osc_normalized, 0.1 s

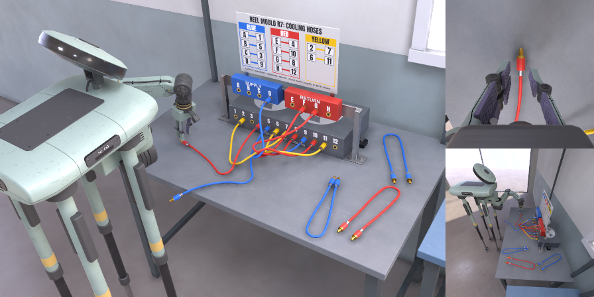R 570 104 71, 4 21 -98, 98 -19 0, 30. Base. Camera -596 -1094 1210, 61 52 -60, 59 -80 -11

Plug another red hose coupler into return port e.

[0.005, -0.003, -0.066, 0.000, 0.000, 0.000, 0.51, 0.000, 0.000, 0.000]
